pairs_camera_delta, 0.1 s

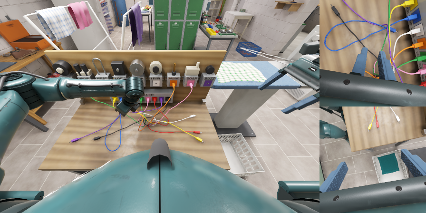R 403 -32 376, -43 61 66, -1 -74 68, 110. L -175 23 536, -42 42 80, 44 -68 58, 23. Base. Head 0 49. Camera 577, 0 -66 -75

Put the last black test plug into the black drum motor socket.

R: position x=+0 y=+0 z=+0 | L: position x=-36 y=+22 z=+1 rotation rx=+0.0 ry=-5.9 rz=-6.8 grip=+1 | base forward=+0 left=+0 turn_left=+0.0
